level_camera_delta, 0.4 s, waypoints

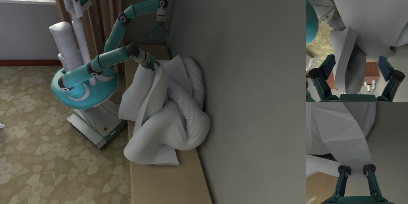R 106 681 766, 64 69 32, 64 -72 28, 22. L 122 703 1096, 1 92 -39, 100 -2 -3, 96. Camera 1841, 9 80 59, 99 -11 0

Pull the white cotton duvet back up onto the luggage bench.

R500496499501501498492 L499499500500500500500
